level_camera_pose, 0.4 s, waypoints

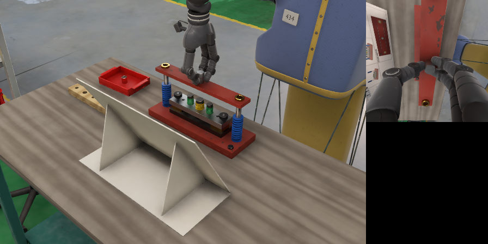R 43 607 1097, 2 100 3, 67 -4 75, 11, tips 0 -15 176, 15 19 178, -15 17 178. Camera 1651, -1 58 82, 100 1 0
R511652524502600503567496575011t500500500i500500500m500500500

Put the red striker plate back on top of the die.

R511654524502600504567495574000t500531482i500474488m500476489
